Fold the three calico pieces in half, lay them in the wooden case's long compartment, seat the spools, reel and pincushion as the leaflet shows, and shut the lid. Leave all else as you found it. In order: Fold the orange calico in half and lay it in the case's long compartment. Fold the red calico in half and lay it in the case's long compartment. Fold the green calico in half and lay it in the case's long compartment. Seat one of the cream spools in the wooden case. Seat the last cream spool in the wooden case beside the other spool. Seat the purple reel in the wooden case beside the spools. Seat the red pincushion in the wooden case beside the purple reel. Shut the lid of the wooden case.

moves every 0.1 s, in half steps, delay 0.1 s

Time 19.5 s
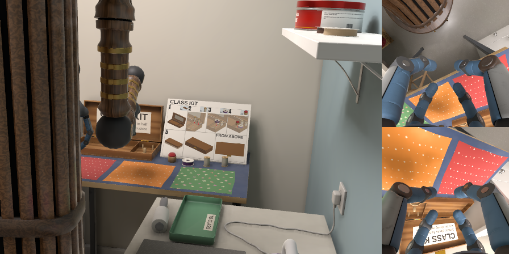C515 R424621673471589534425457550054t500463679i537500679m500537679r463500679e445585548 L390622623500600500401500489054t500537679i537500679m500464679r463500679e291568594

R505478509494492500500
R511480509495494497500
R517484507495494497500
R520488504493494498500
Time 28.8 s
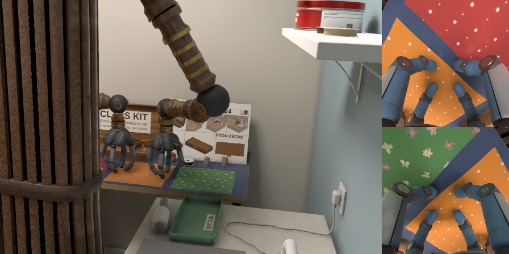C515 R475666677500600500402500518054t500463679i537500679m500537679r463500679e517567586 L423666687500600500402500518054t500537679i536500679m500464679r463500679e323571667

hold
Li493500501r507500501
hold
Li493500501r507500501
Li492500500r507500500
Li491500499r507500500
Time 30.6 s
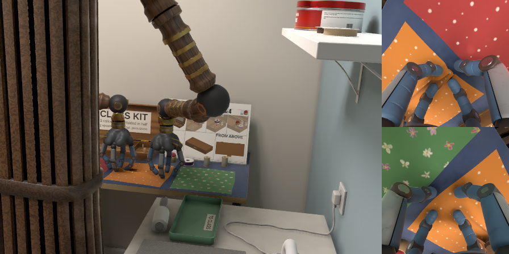C515 R475666677500600500402500518054t500463679i536500679m500537679r464500679e517568586 L423666687500600500402500518053t500537679i521500678m499464679r479500678e323571667

Ri493500501
Ri493500501r507500501
Ri492500500r508500500
Ri491500499r509500499
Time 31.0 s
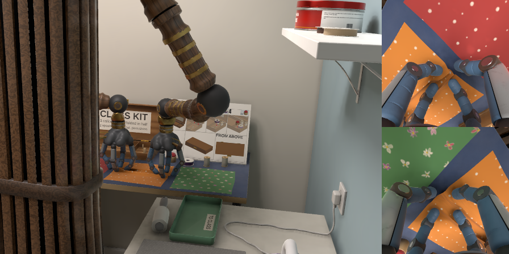C515 R475666677500600500402500518055t500463679i530500680m500537679r470500680e517567586 L423666687500600500402500518053t500537679i521500678m499464679r478500678e323571667

hold
hold
hold
hold
Li493500499r507500499
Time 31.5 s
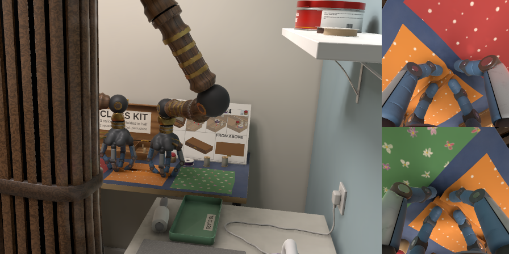C515 R475666677500600500402500518055t500463679i523500679m500537679r477500679e517568586 L423666687500600500402500518053t500537679i521500678m499464679r478500678e323571667

Lt500488500
Lt500489501i493500499r507500499
Lt500489501i493500499r507500499
Lt500490499i493500499r507500499
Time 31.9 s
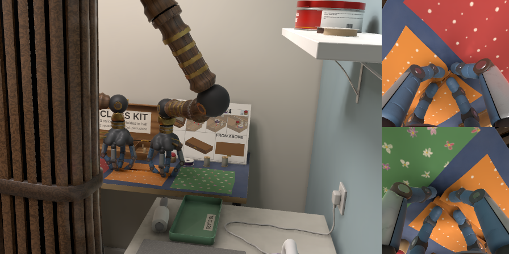C515 R475666677500600500402500518055t500463679i523500679m500537679r477500679e517568586 L423666687500600500402500518044t500527680i514500678m500463679r486500678e323571667

Lt500494499i492500498r507500499
Lt500502499i494500498r507500498
Lt500511499
Lt500510498
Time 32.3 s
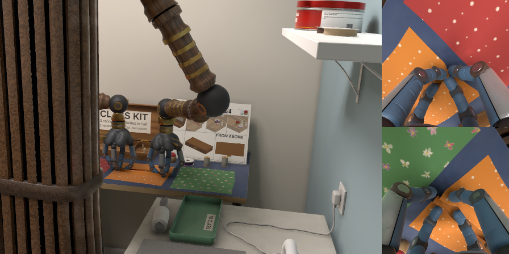C515 R475666677500600500402500518054t500463679i523500679m500537679r477500679e517568586 L423666687500600500402500518041t500525678i510500678m499464678r491500678e323571667

Lt500508500
Lt500502501
Lt500499502
Rt500507500i493500499r507500499
Lt500497501
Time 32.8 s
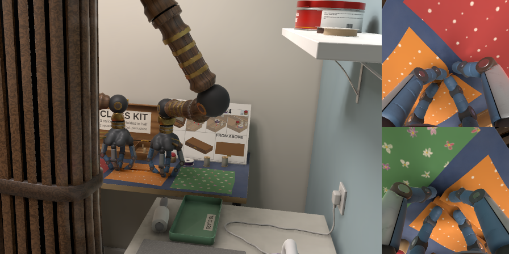C515 R475666677500600500402500518053t500464679i522500679m500537679r478500679e517568586 L423666687500600500402500518048t500531679i510500678m500464679r491500678e323571667

Rt500506500i493500499r507500499 Lt500495500
Ri493500499r507500499 Lt500494499
Rt500503500i493500499r507500499
Ri492500499r508500499 Lt500499498
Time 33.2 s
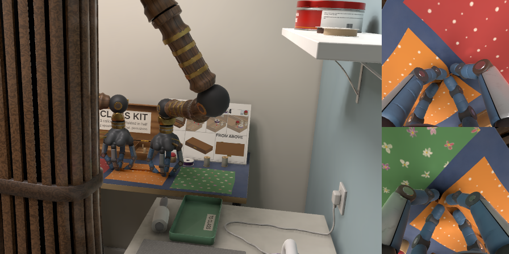C515 R475666677500600500402500518047t500470679i513500678m500537679r487500678e517568586 L423666687500600500402500518042t500525678i510500678m500464678r491500678e323571667

Ri492500498r508500498 Lt500503499
Lt500505501
Rt500499500
Rt500497500
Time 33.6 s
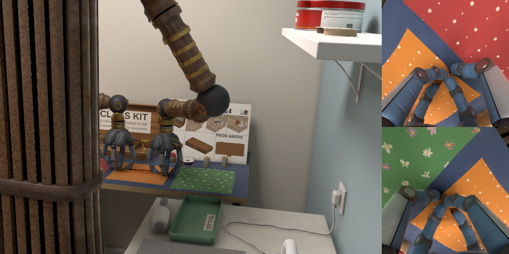C515 R475666677500600500402500518045t500472679i510500678m500537679r490500678e517568586 L423666687501600500402501518045t500529678i510500678m499464678r491500678e323571667

Rt500498500
hold
hold
R499494498 L498494497
R499486498 L498486497
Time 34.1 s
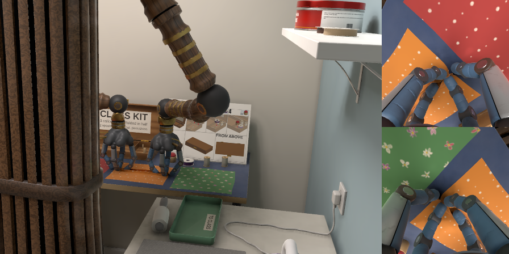C515 R475666677500600500402500518048t500470679i510500678m500537679r490500678e517567586 L423666687500600500402500518046t500530679i510500678m500464679r491500678e323571667

R499472498 L499472498
R498460497 L499460498
R499456498e505496497 L499456498
R499458498 L497460499
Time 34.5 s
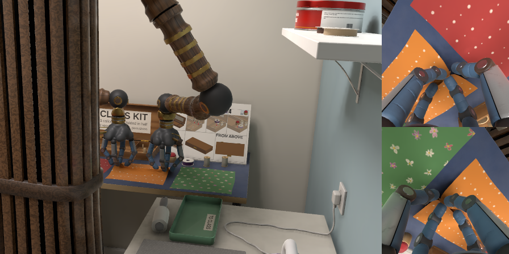C515 R475658677500600500402500518048t500470679i510500678m500537679r490500678e519566585 L423658687500600500402500518047t500530679i510500678m500463679r491500678e322570669

R497468499 L497468499
R500480500 L497480499
R497490499 L499490498
hold
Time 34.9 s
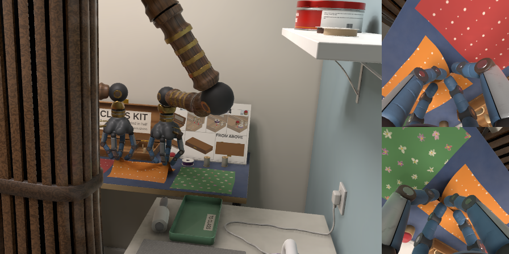C515 R475653677500600500402500518048t500470679i510500678m500537679r490500678e521565585 L423653687500600500402500518047t500530679i510500678m500463679r491500678e321569669

hold
hold
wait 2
R499488498501498497500 L497490499501500502500
R497476499500498496500 L497476499501498506500
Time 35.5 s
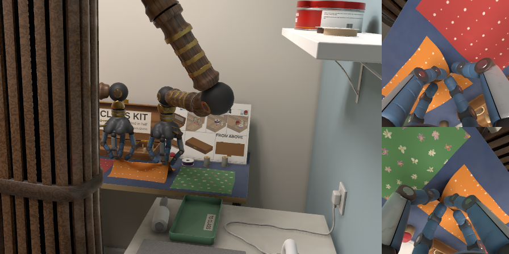C515 R475652677501600500402501518048t500470679i510500678m500537679r490500678e521565585 L423652687500600500402499518047t500530679i510500678m500463679r491500678e321569670

R491462505499498491500 L494462501502496508500
R484450512498496489500 L488450507503496510500
R471442522498496489500e483510545 L474442518503498512500
R456440531499498487500e468518556 L458442527503498512500
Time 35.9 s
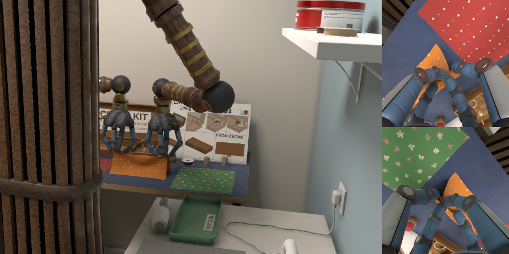C515 R472642680508600499401508515048t500470679i510500678m500537679r490500678e520566591 L420642689492600502402492515047t500530679i510500678m500463679r491500678e322567673

R437450543500498488500e455522569 L443452537502498508500
R425464550500498493500e444522573 L428466543503500505500
R418480549501500495500e436522571 L419480544
R413490545502500496500e432520566 L415490544502500503500
